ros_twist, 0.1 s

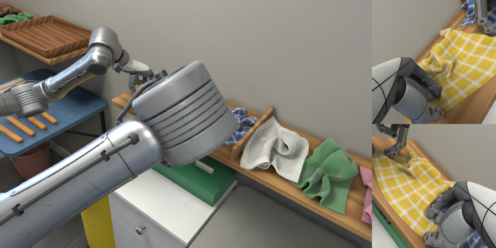R 722 -115 1097, 2 1 -100, 91 41 3, 23, tips 15 30 135, 26 69 136, 7 68 136, -11 43 71. L 727 99 1097, 2 -1 -100, -96 29 -2, 21, tips 15 -31 134, 25 -68 136, 7 -67 135, -11 -43 71. Base. Camera 162 -572 1637, 62 51 -60, 67 -74 7

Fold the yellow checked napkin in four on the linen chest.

right_twist: {linear: {x: 0.000, y: 0.000, z: 0.000}, angular: {x: 0.00, y: 0.00, z: 0.00}}
right_gripper: {position: 0.005}
right_thumb: {thumb_x: 0.002, thumb_y: 0.020, thumb_z: 0.002}
right_index: {index_x: 0.000, index_y: -0.010, index_z: 0.000}
right_middle: {middle_x: 0.000, middle_y: 0.000, middle_z: 0.000}
right_ring: {ring_x: 0.000, ring_y: 0.000, ring_z: 0.000}
left_twist: {linear: {x: 0.000, y: 0.000, z: 0.000}, angular: {x: 0.00, y: 0.00, z: 0.00}}
left_gripper: {position: 0.014}
left_thumb: {thumb_x: 0.000, thumb_y: 0.000, thumb_z: 0.000}
left_index: {index_x: 0.001, index_y: 0.016, index_z: 0.001}
left_middle: {middle_x: 0.000, middle_y: 0.019, middle_z: 0.001}
left_ring: {ring_x: 0.000, ring_y: 0.000, ring_z: 0.000}
cmd_vel: {linear: {x: 0.000, y: 0.000}, angular: {z: 0.00}}
